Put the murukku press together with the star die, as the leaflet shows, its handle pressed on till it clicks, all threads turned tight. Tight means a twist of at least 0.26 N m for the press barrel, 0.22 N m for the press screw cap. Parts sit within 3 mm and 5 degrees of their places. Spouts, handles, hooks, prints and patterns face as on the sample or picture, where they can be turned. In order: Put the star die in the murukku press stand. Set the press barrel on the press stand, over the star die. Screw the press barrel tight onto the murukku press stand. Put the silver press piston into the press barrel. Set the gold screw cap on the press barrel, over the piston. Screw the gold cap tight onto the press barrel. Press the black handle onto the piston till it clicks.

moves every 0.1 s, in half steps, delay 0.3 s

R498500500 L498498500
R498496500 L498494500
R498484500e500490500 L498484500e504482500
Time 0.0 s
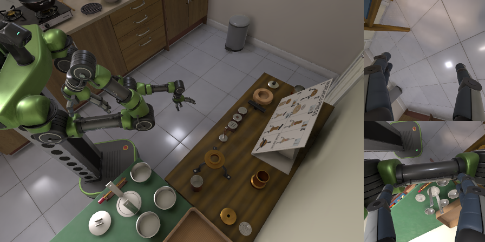C556 R402662373500600500599500517126t500425646i512574647m488574647e450686381 L499820501547588508413548485126t500575645i512426647m488426647e404745485

R496470498e500474500 L498468500e504466500
R496454498e500458500 L498452498e504452500
R496440498e500446500 L496438498e502448500
R498438500e500442500 L496436498e502446500
R498440500e500446500 L498440500e504444500
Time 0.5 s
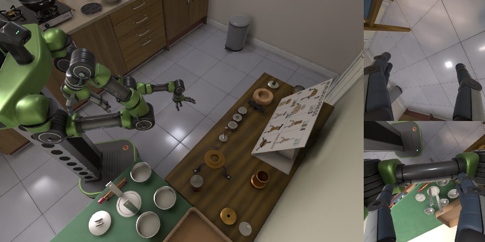C556 R402659373500600500599500517126t500425646i512574647m488574647e450681381 L499817501547588508413548485126t500575645i512426647m488426647e404741485

R498446500e500452500 L498446500e504444502
R498448500e500452500 L498448500e504444502
R496448500e500454500 L498448500e504444502
R496450500e500454500 L498448500e504444502
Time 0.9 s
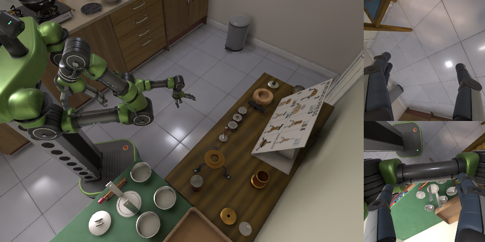C556 R402648373500600500599500517126t500425646i512574647m488574647e450671381 L499806501547588508413548485126t500575645i512426647m488426647e404732485

R496450498e500456500 L498448500e506444502
R498450498e500456500 L498448500e506444502
R498450498e500454500 L498448500e504444500
R498450500e500454500 L498448498e504444500
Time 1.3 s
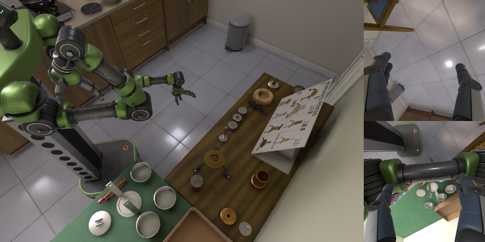C556 R402640373500600500599500517126t500425646i512574647m488574647e450662382 L499798501547588508413548485126t500575645i512426647m488426647e404724485

R498454500e500460500 L498452498e506442502
R496466500e498472500 L498464498e508446502
L498480500e508462502
hold
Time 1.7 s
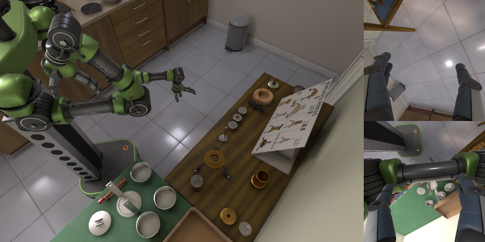C556 R402631373500600500599500517126t500425646i512574647m488574647e450654381 L499789501547588508413548485126t500575645i512426647m488426647e404715485

hold
hold
L485478483494478500500
L470456464488452501500t500496500i500504500m500504500
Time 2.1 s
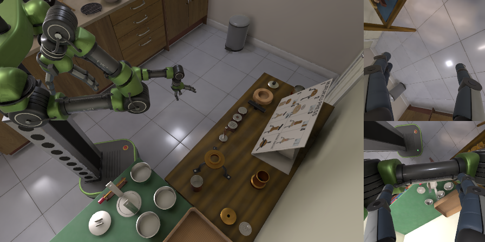C556 R402628373500600500599500517126t500425646i512574647m488574647e450652381 L499786501547588508413548485126t500575645i512426647m488426647e404711485

L450430439480424501500t500488500i500512500m500512500
L437410424476404501500t500488500i500512500m500512500
L427400414472394502500t500489500i500511500m500511500
L423396410472392502500t500489500i500511500m500511500
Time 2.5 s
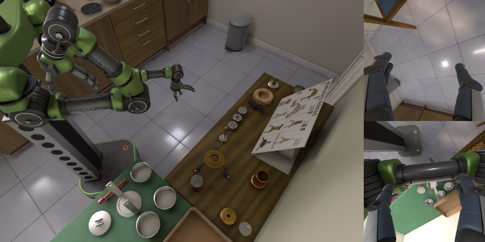C556 R402628373500600500599500517126t500425646i512574647m488574647e450652381 L494778494544589515422545457116t500567646i512434647m488434647e399716482

R498498500 L421396411470392502500t500489500i500511500m500511500
L421394411470390502500t500489500i500511500m500511500
R498498500 L421392411468388502500t500489500i500511500m500511500
L419390411468388504500t500489500i500511500m500511500
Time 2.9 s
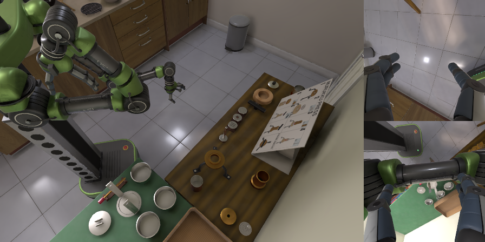C556 R402628373500600500599500517126t500425646i512574647m488574647e450652381 L483763481532592524458536417092t500555646i512446647m488446647e388724477

L419390411466388504500t500494500i500505500m500505500
L417390411464388506500t500492499i500507499m500507499
L419394413464390506500t500498500i500503500m500503500
L421398419464394508500t500492499i500506499m500506499
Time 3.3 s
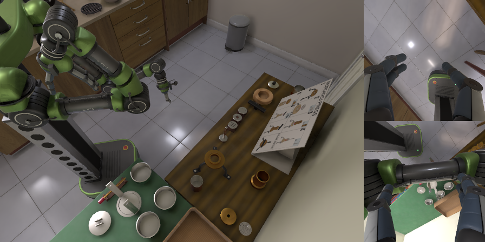C556 R402628373500600500599500517126t500425646i512574647m488574647e450652381 L469745466515596522520519404069t500543646i512458647m488458647e381728473

L434414432468410506500t500480496i500515498m500515498
L449434447474430506500t500494499i500505500m500505500
L468462468484458503500t500506501i500497501m500497501
L485482485492480502500
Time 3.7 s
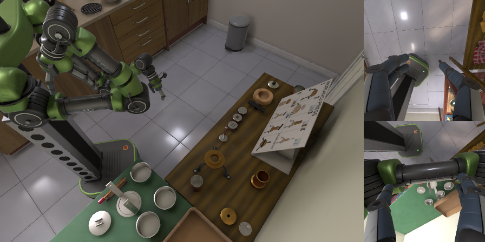C556 R402628373500600500599500517126t500425646i512574647m488574647e450652381 L456728452502600507572504431051t500533645i512466646m488466646e378729469

L494494496
hold
hold
hold
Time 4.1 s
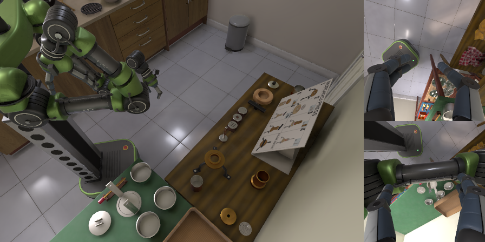C556 R402628373500600500599500517126t500425646i512574647m488574647e450652381 L452723448500600501584500445058t500538646i512463647m488463647e378729467

hold
hold
L496498500
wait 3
B501501499
L498498502 B505503496
B511506492
B518509488
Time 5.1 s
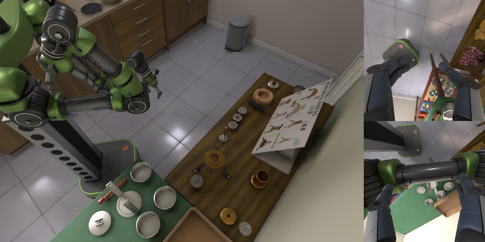C556 R402628373500600500599500516126t500425646i512574647m488574647e450652381 L452723448500600501584500445059t500539646i512463647m488463647e378729467

B524512484
B529515480
B534517477
B539520473
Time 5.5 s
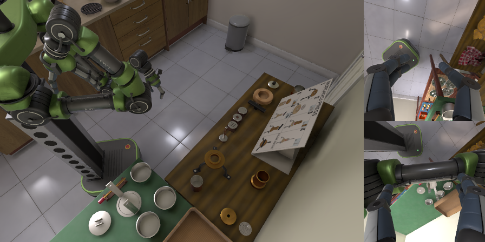C556 R407628375500600500599500513126t500425646i512574647m488574647e455652382 L459723448500600501582500442059t500539646i512463647m488463647e386729470

L496498500 B544522470
B547523467
B551525466
B554526464
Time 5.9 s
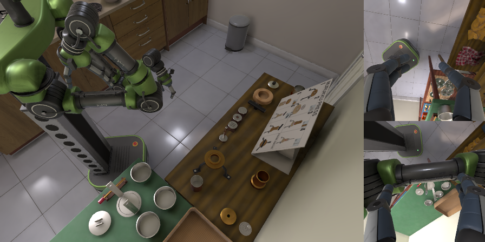C556 R419628380500600500600500505126t500425646i512574647m488574647e467652383 L477723449500600501577500436059t500539646i512463647m488463647e406729477

B556527462
B557528460
B558529459
B559529459
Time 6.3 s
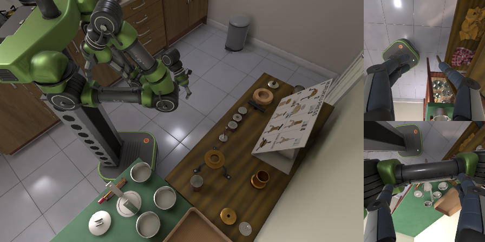C556 R436628385500600500600500494126t500425646i512574647m488574647e484652382 L501723447500600500569500428059t500539646i512463647m488463647e433729482

B559528460
B558528461
B556527462
B554527463
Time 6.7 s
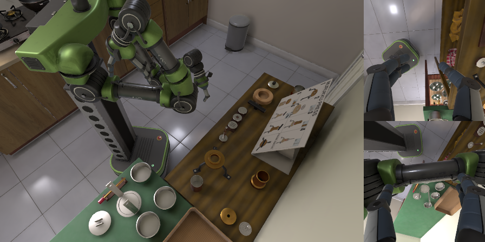C556 R455628388500600500598500482126t500425646i512574647m488574647e502652379 L527723442500600500560500420059t500539646i512463647m488463647e464729485

B551525465
B547524467
B543522470
B539520473
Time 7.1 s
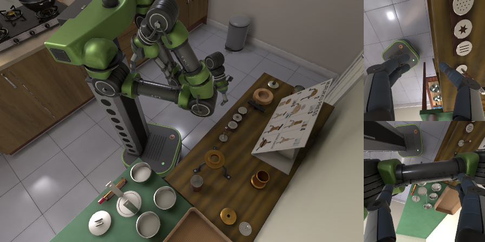C556 R473628389500600500596500471126t500425646i512574647m488574647e519652375 L551723434500600500551500414059t500539646i512463647m488463647e493729484

B535517476
B529514479
B524512483
B518509488
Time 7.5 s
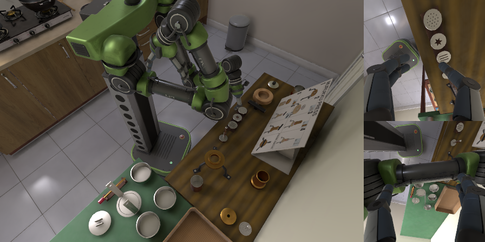C556 R486628388500600500593500463126t500425646i512574647m488574647e531652370 L567723427500600500543500410059t500539646i512463647m488463647e514729481

B512506492
B506503496
hold
hold
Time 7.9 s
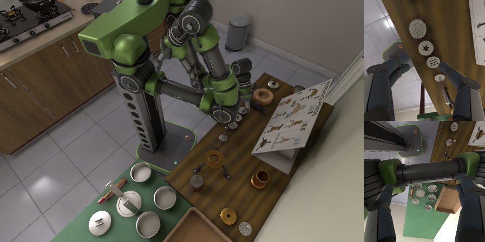C556 R492628387500600500591500459126t500425646i512574647m488574647e536651368 L575723422500600501539501408059t500539646i512463647m488463647e524729479

hold
hold
hold
hold
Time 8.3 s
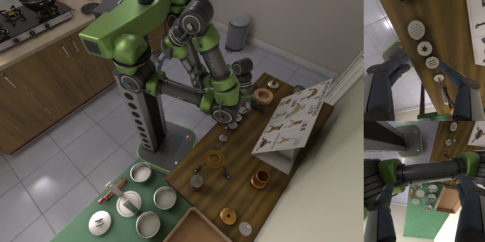C556 R492628387500600500591500459126t500425646i512574647m488574647e537652368 L575723422500600501539500408059t500539646i512463647m488463647e524729479

hold
hold
R492496472503506512500 L496524502
R488492439508512526500 L494548502
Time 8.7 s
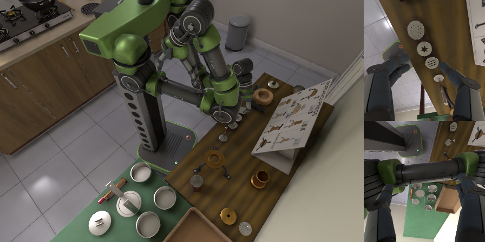C556 R492628387500600500591500459126t500425646i512574647m488574647e537652368 L575723422500600501539500408059t500539646i512463647m488463647e524729479

R480490397512520541500 L494564502
R466488370515528549500 L494560500498498500500
R442490363513540545500 L496540502
R414492373506550536500 L496520502
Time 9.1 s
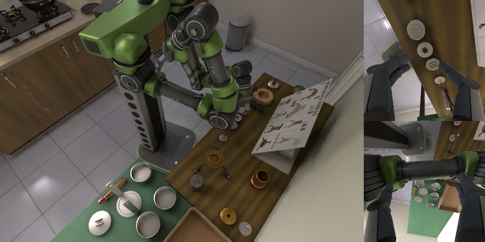C556 R491627379487599504588513454126t500425646i512574647m488574647e531657358 L575729422500600500539500408059t500539646i512463647m488463647e521731482

R382494405495564520500
R358498438486578507500
R349500481476594493500
R351504513467604484500
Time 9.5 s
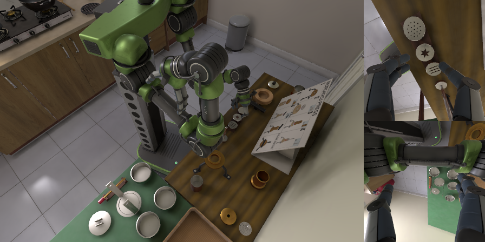C556 R478625357468593517567534434126t500425646i512574647m488574647e509665334 L574734422500600500540500408059t500539646i512463647m488463647e518732485

R364506538463606480500
R383508549461602478500
R409506550467584480500
R434506540473564484500
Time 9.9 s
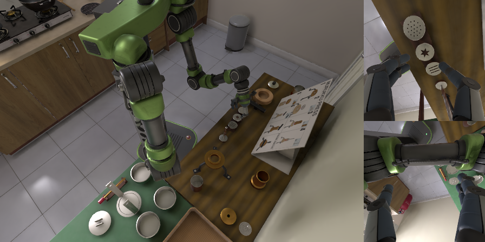C556 R453626355485598515520518404126t500425646i512574647m488574647e468659314 L574734422500600500540500408059t500539646i512463647m488463647e518732485

R463504526483540489500
R485502513
hold
hold
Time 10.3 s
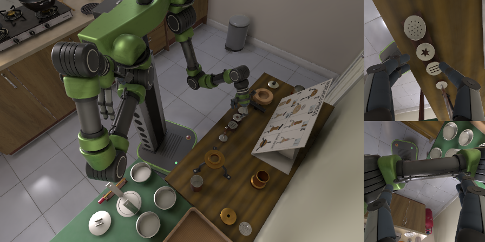C556 R440628362499600501478501402126t500425646i512574647m488574647e431652314 L574734422500600500540500408059t500539646i512463647m488463647e518732485

hold
hold
hold
R496498504
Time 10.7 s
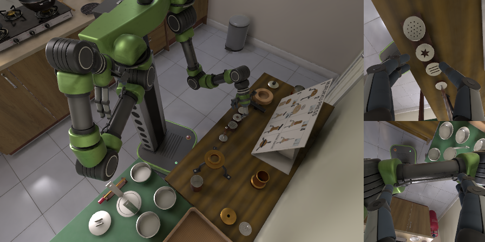C556 R441628362500600500476500403126t500425646i512574647m488574647e428651314 L574734422500600500540500408059t500539646i512463647m488463647e518732485

R496498506
R496496506
hold
R496498506
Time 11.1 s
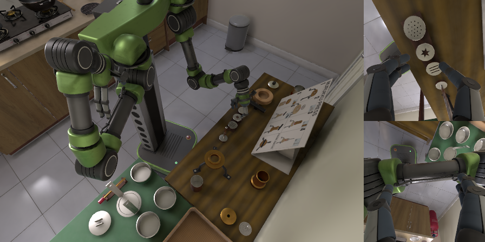C556 R440628362500600500476500403126t500425646i512574647m488574647e428651314 L574734422500600500540500408059t500539646i512463647m488463647e518732485

hold
hold
hold
L502520502
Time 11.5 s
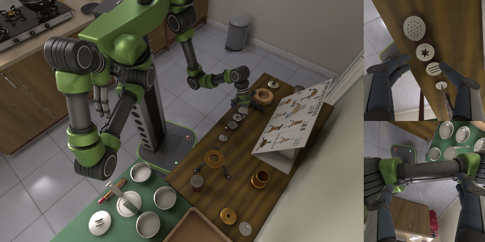C556 R440628362500600500476500403126t500425646i512574647m488574647e427651314 L574734422500600500540500408059t500539646i512463647m488463647e518732485

L504540502
L506558502
L508560502
L506552502
L502540502500500498500
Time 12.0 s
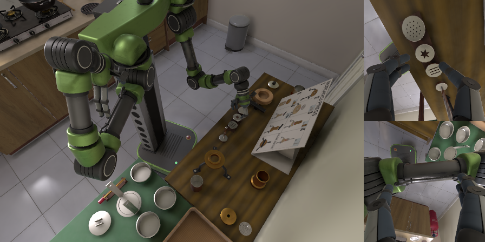C556 R440628362500600500476500403126t500425646i512574647m488574647e427651314 L575739422500600500540500408059t500539646i512463647m488463647e516733487

L500524502
hold
hold
hold
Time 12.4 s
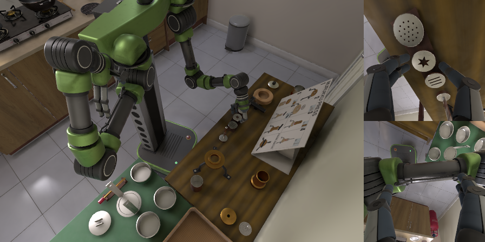C556 R440628362500600500476500403126t500425646i512574647m488574647e427651314 L576747422500600500540500408059t500539646i512463647m488463647e513734490

hold
Lt500495500i500505500m500505500
hold
Lt500495500i500505500m500505500
Lt500495500i500505500m500505500
Lt500495500i500505500m500505500
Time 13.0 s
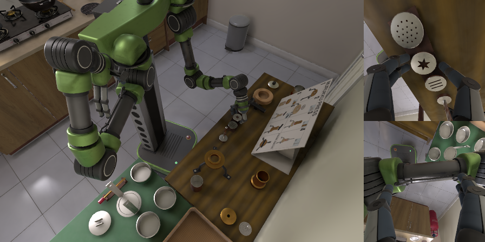C556 R440628362500600500476500403126t500425646i512574647m488574647e427651314 L576748422500600500540500408055t500536646i512465647m488465647e513734490

Lt500499500i500501500m500505500
Lt500497499i500502499m500502499
Lt500493499i500505499m500504499
Lt500490497i500507498m500506498
hold
L498486498500502500500t500491498i500508499m500508499
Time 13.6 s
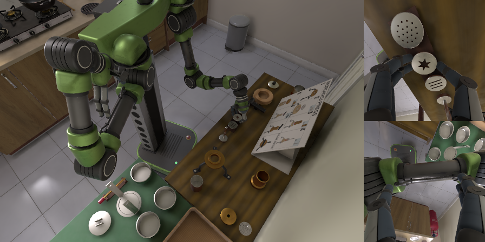C556 R440628362500600500476500403126t500425646i512574647m488574647e427651314 L576748422500600500540500408046t500532646i512469647m488469647e513734490

L495462490500506500500
L490432467500514500500
L482408435500524500500
L474396405500532500500
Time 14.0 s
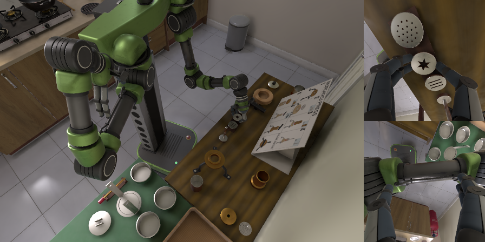C556 R440628362500600500476500403126t500425646i512574647m488574647e427651314 L576746421500600500539500408045t500531645i512469647m488469647e514734489

L465396386500534500500
L454404374500534500500
L444416369500534500500
L434430366500534502500
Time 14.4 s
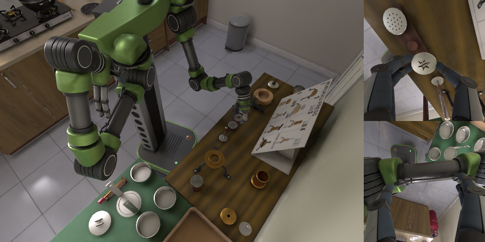C556 R440628362500600500476500403126t500425646i512574647m488574647e427651314 L572730407501600500524500403045t500531645i512469647m488470647e523728475

L422448366498532502500
L410468367498528500500
L400488370498526500500
L394506376498524500500
